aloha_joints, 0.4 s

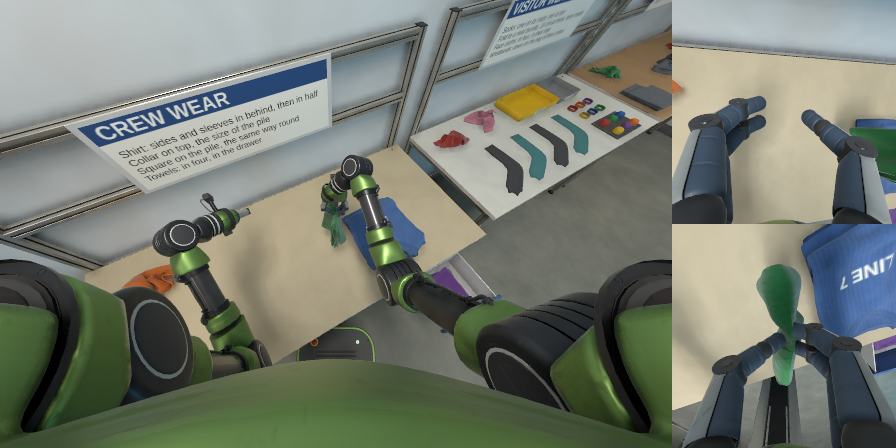R joints -18 23 86 40 -99 109, 568 5 1097, 0 0 -100, 16 -99 0, 2, tips 0 -7 144, 12 12 145, -12 13 146. L joints 31 -9 134 49 -90 87, 484 333 1195, 59 17 -79, 40 -91 11, 39, tips 0 28 145, 12 -28 147, -12 -28 146. Torso joints 835. Base. Head 0 60. Camera 103 -2 1823, 49 0 -87, 0 -100 0
[0.533, -0.165, 2.344, 0.857, -1.567, 1.520, 0.31, 0.000, 0.028, 0.145, 0.012, -0.028, 0.147, -0.012, -0.028, 0.146, -0.308, 0.406, 1.494, 0.698, -1.726, 1.896, 0.02, 0.000, -0.007, 0.144, 0.012, 0.012, 0.145, -0.012, 0.013, 0.146, 0.835, 0.000, 0.000, 0.000, 0.001, 1.051]

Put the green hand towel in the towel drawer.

[0.552, -0.161, 2.335, 0.872, -1.574, 1.509, 0.31, 0.000, 0.029, 0.145, 0.012, -0.028, 0.147, -0.012, -0.028, 0.146, -0.319, 0.409, 1.492, 0.690, -1.721, 1.906, 0.00, 0.000, 0.023, 0.123, 0.012, -0.013, 0.133, -0.012, -0.013, 0.133, 0.835, 0.016, -0.045, -0.084, 0.001, 1.051]
